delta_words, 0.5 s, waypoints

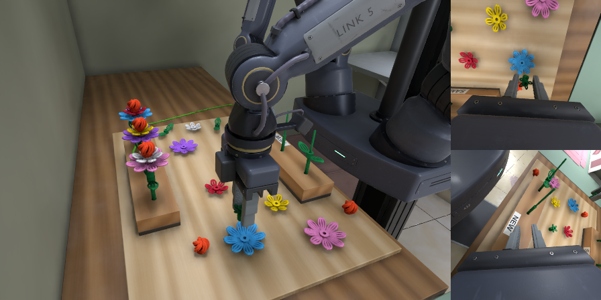R 128 327 685, 26 71 -66, -57 -44 -69, 24. L 36 326 339, -1 100 0, 32 0 -95, 29. Base. Camera 432, 1 53 85, 100 -2 0

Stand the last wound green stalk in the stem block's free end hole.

R left 26 down 7 away 60 tipnear 15 ccw 41 tipleft 38 L right 77 up 49 away 90 ccw 11 close 1 B500500500
